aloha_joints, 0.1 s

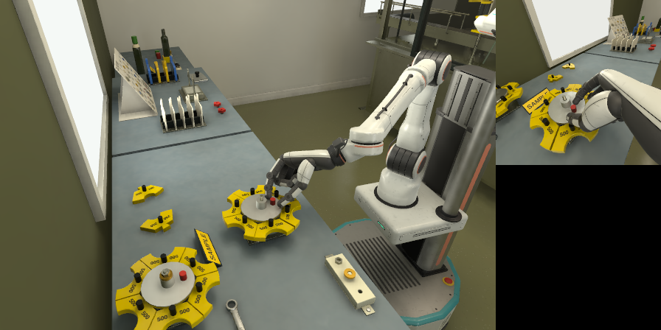R joints -32 -5 114 -77 56 126, 643 190 98, 60 30 -74, 50 -86 5, 8, tips 29 45 177, 30 92 178, 8 57 91, -14 54 83, -31 53 78. Torso joints 277. Camera 893 895 700, -19 -82 -55, -97 24 -3
[-0.560, -0.080, 1.998, -1.339, 0.969, 2.205, 0.06, 0.029, 0.045, 0.177, 0.030, 0.092, 0.178, 0.008, 0.057, 0.091, -0.014, 0.054, 0.083, -0.031, 0.053, 0.078, 0.277]

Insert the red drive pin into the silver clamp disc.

[-0.563, -0.078, 2.001, -1.343, 0.971, 2.205, 0.14, 0.030, 0.032, 0.177, 0.030, 0.092, 0.178, 0.008, 0.057, 0.091, -0.014, 0.053, 0.084, -0.030, 0.053, 0.077, 0.277]
